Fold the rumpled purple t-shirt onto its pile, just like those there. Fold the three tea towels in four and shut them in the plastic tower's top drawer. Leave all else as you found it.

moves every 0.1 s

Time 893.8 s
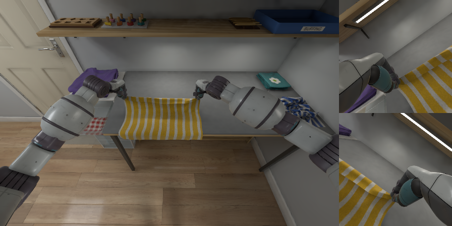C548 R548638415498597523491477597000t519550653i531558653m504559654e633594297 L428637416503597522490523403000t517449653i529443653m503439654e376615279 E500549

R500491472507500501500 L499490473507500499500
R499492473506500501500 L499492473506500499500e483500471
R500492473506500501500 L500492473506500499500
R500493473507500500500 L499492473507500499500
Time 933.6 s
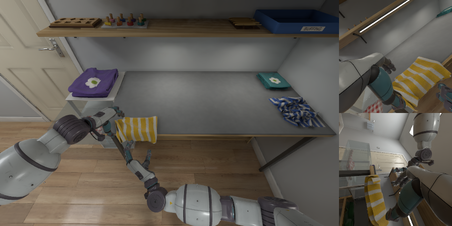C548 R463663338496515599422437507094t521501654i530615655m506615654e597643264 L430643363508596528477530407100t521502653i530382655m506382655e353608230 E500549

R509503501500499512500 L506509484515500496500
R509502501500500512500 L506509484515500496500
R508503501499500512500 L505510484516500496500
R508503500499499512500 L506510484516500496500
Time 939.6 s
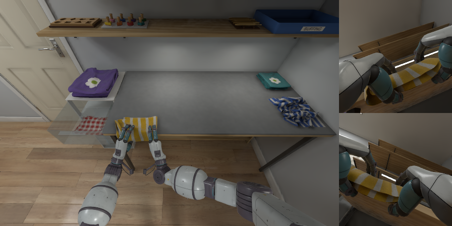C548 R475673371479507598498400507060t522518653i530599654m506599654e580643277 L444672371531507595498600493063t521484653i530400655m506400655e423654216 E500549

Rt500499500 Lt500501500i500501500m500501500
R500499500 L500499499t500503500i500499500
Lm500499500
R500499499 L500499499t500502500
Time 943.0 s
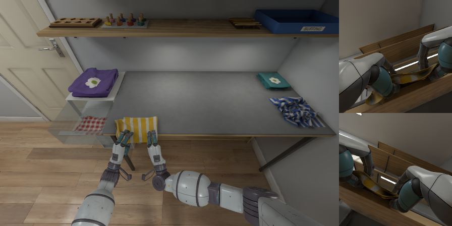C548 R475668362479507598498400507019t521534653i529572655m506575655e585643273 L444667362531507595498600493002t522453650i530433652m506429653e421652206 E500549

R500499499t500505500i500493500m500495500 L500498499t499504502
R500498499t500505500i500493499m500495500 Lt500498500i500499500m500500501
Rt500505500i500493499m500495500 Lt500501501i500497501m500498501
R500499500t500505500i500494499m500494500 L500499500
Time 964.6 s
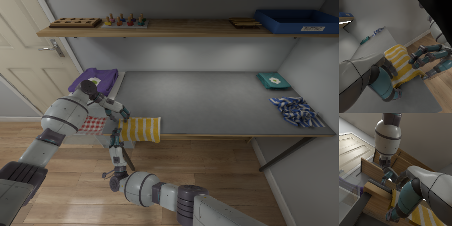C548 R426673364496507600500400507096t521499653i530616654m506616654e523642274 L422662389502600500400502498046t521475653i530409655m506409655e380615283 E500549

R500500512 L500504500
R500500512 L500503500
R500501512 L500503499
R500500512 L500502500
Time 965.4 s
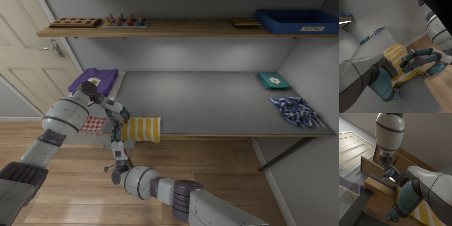C548 R426673371496507600500400507096t521499653i530616654m506616654e519639277 L422663389502600500400502498046t521475653i530409655m506409654e381616283 E500549

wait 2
Rt500503500i500497500m500497500
Rt500507500i500494500m500494500
Rt500510500i500491500m500491500
Rt500511500i500490500m500490500
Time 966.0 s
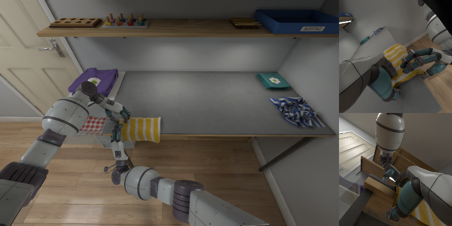C548 R426673371496507600500400507084t521506653i530610654m506610654e520639277 L422663389502600500400502498046t521475653i529409655m506409654e381616283 E500549

Rt500511500i500489500m500489500
Rt500511500i500489500m500489500
Rt500504500i500496500m500498500
Rt500498500m500499500 Li501500500
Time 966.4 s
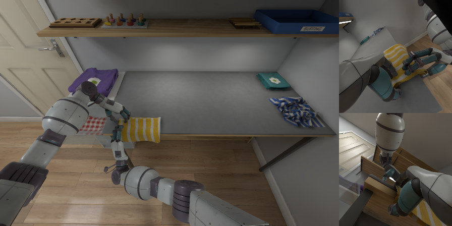C548 R426673371496507600500400507060t521518653i530598654m506599654e520639277 L422663389502600500400502498046t521475653i529409655m506409654e381616283 E500549

Rt500499500i500498500m500498500
Rt500504500m500496500
hold
Rt501513499i500492499m500496499
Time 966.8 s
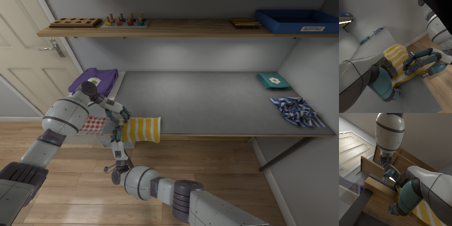C548 R426673371496507600500400507055t521520653i530595654m506595654e520639277 L422663389502600500400502498046t521475653i530409655m506409654e381616283 E500549

Rt500499500i501500500m500500501
Rt500499500i500501500m500501500
Rm500501500 Li499500500
R500501499t500499500
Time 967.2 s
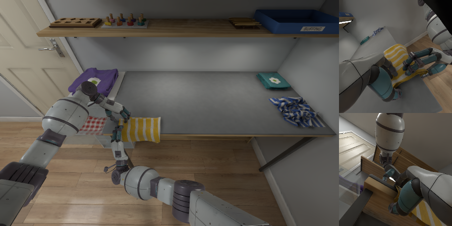C548 R426673371496507600500400507053t521521653i530595654m506595654e520639277 L422663389502600500400502498046t521475653i530409655m506409654e381616283 E500549

R500501498
R500500497
R500500496
R499500495
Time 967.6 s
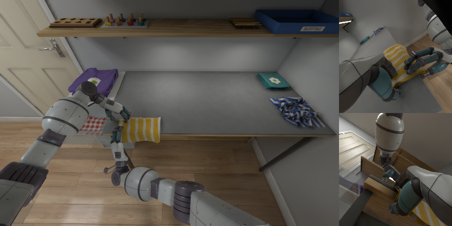C548 R426674370496507600499400507054t521521653i530595654m506595654e520640277 L422663389502600500400502498046t521475653i529409655m506409654e381616283 E500549

R499500494
R499500494
R500500495 Li501500500
R500500495
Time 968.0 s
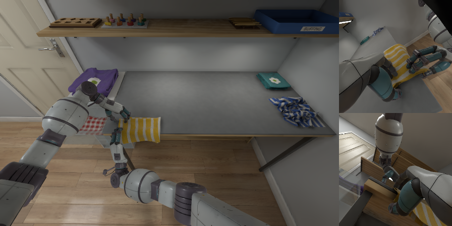C548 R426673367496507600500400507054t521521653i530595654m506595654e521641276 L422663389502600500400502498046t521475653i530409655m506409654e381616283 E500549

R500500495 Lm500499501
R500500494
R500499494
R500498495
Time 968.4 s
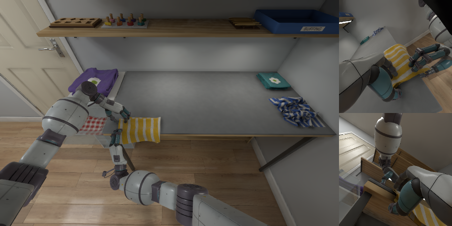C548 R426673365496507600500400507054t521521653i530595654m506595654e523641275 L422663389502600500400502498046t521475653i530409655m506409655e381616283 E500549

R500495496 Li500499500
R500493496
R500493496
R500493498 Li499500500
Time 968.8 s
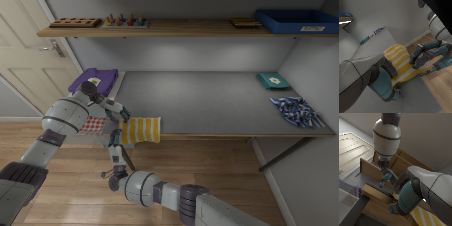C548 R426670363496507600500400507054t521521653i530595654m506595654e525642274 L422663389502600500400502498046t521475653i530408655m506409655e381616283 E500549

R500494499
hold
hold
hold
Lm499499500
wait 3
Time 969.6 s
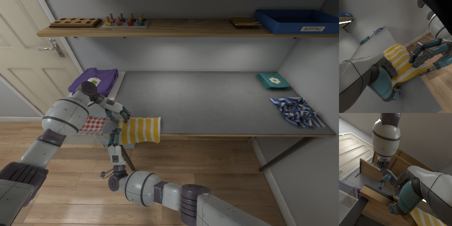C548 R426669363496507600500400507054t521521653i530595654m506595654e527643274 L422663389502600500400502498046t521475653i529409655m505409654e381616283 E500549

Li501500500
Rt500502500i500499500m500499500 Lm500500501
R500500499t500505500i500495500m500495500
R500499497t500509500i500492500m500492500
R500499496t500511500i500490500m500490500 Lm501499501
R500499497t500510500i500490500m500489500
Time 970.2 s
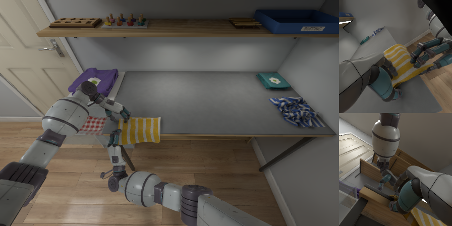C548 R426669362496507600500400507038t521529653i530587654m506587654e527643274 L422663389502600500400502498046t521475653i530409655m506409655e381616283 E500549

R500499497t500502500i500497500m500498500
R500499497t501508498i500495499m500498499 Lm500499500
R499499497t500499500i500499500m500499500
R499498498t500502500i500497500m500496500
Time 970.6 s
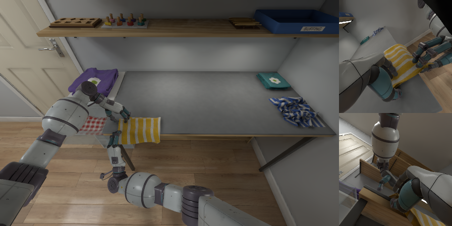C548 R426668360496507600500400507025t522536652i530580654m506582654e528644273 L422663389502600500400502498046t521475653i530409655m506409655e381616283 E500549

R499497499t499501501i500498501
R500498500t500501500i500499500m499500500
R500498501t501515496i500491497m500496498 Li499500500
R501498501t500501500i500499500m500499500
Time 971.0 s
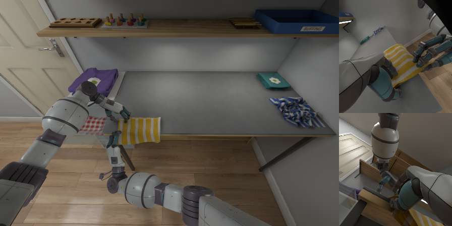C548 R426667360496507600500400507019t522539652i530577654m505579654e529644273 L422663389502600500400502498046t521475653i530409655m506409654e381616283 E500549

Rt500503500i500498500
R500500501t501509498i500494499m500497500 Lm499500500
Rt500497501i500502501m500500501
hold
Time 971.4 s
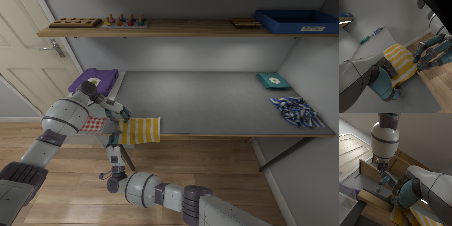C548 R426667360496507600500400507008t522546651i530572653m506577654e529644274 L422663389502600500400502498046t521475653i529409654m505409654e381616283 E500549

hold
Lm500499501
Li501501500
hold
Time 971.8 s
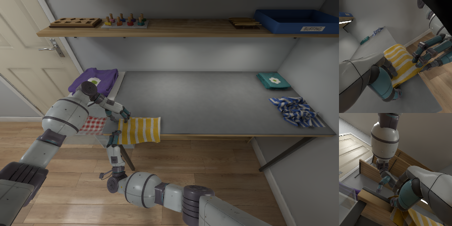C548 R426667360496507600500400507019t522538653i530578655m506578655e529644274 L422663389502600500400502498046t521475653i530409654m505409654e381616283 E500549

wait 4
Li500500501
hold
Lm501499500
Li500499500
hold
Li499499499m500500501
Rt500501500i500498500m500498500 Lt500498500i500504500
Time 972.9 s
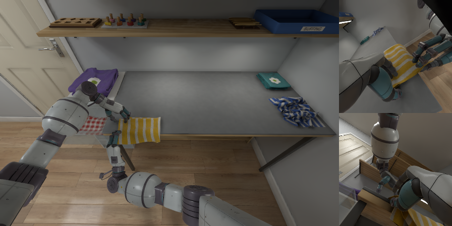C548 R426667360496507600500400507019t521538653i530578655m506578655e529644274 L422663389502600500400502498046t521475653i530409655m506409655e381616283 E500549

R501500501t500505500i500494500m500495500 L501502500t500495500i500506500m499504500
R503500502m500495500 L502502500t500495500i500506500m500505500
Rt500505500i500494500m500494500 L503502500t500495500i500507500m500505500
Rt500504500i500494500m500494500 L503502500t500496500i500507500m500505500
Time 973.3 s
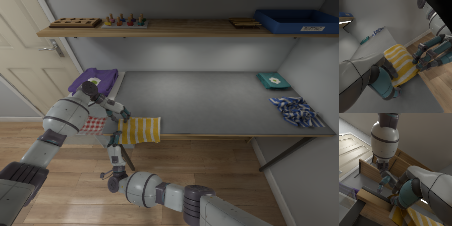C548 R426667361496507600500400507007t522543653i530571655m506572655e530644274 L423663389502600500400502498034t521469653i530416655m506414654e381616283 E500549

Rt500504500i500494500m500494500 L502502500t500496500i500507500m500505500
Rt500504500i500493500m500494500 L502503500t500496500i500508499m500505500
Rt500504500i500493499m500494500 L502503500t500495500i500508499m500505500
Rt500505500m500494500 L502502500t500495500i500507499m500505500
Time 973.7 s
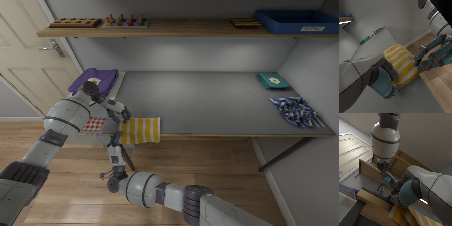C548 R426667361496507600500400507000t522545654i530564655m506564655e530644274 L424663389502600500400502498022t521464653i530425655m506419654e381616284 E500549

Rt500507499i500495498m500495499 L502502500t500495500i500506500m500504500
Rt501516495i500489496m501495497 L502502500t500495500i500505500m500504500
Rt503531488i499480492m501491495 L503502500t500495500i500506500m500504501
Rt505543480i498472487m501487493 L503502500t500495500i500506500m500504501
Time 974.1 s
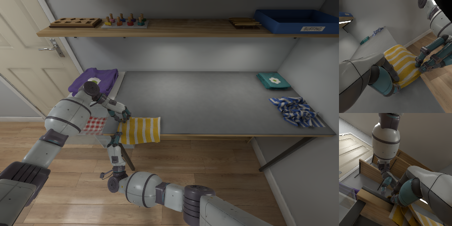C548 R426667361496507600500400507000t521546654i528563655m506561654e530644274 L426663389502600500400502498011t522459654i530431655m506425654e382616284 E500549

L503502500t500494499i500506499m500505500
L502503500t500494499i500507499m500505500
Rm503491495 L502503500t500494500i500506499m500505500
L503502500m500505500
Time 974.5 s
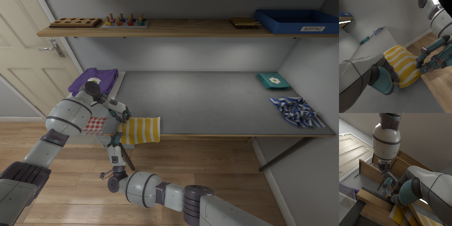C548 R426667361496507600500400507000t521546654i530562655m505558653e530644274 L427663389502600500400502498002t521456654i530436655m506431654e382617284 E500549

L503502500t500498499m500505500
L503502500m500505500
Rm501490494 Lm500505500
Lm500505500
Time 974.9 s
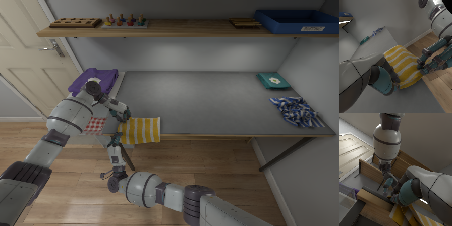C548 R426667361496507600500400507000t521546654i530562655m504558653e530644274 L428663389502600500400502498000t521457654i530438655m506437655e383617284 E500549

Lt501492498i500504499m500501499
Rm503492495 Lt503477493i499513495m500504497
Lt505464485i498522489m500509494
Lt506461482i498525487m501511494
